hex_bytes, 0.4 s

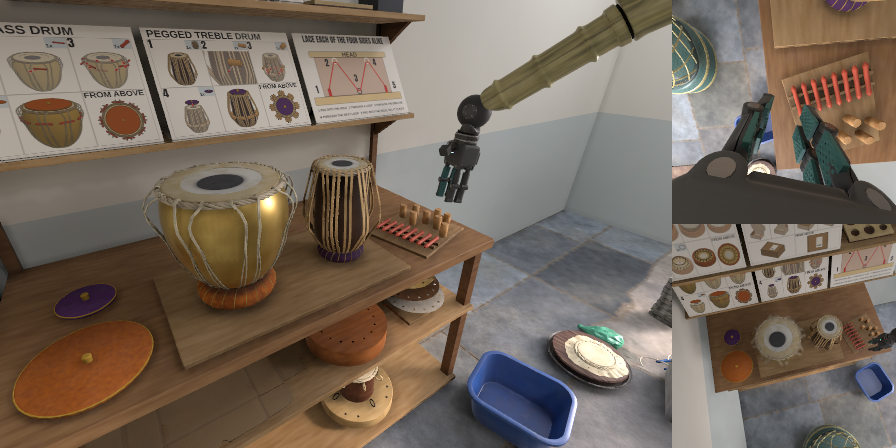R 337 372 922, -14 99 -7, -23 4 97, 38. Base. Camera 581, 0 46 89, 100 -1 0

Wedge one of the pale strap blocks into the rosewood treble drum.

4DBAB799D8528604DFAA4800800800
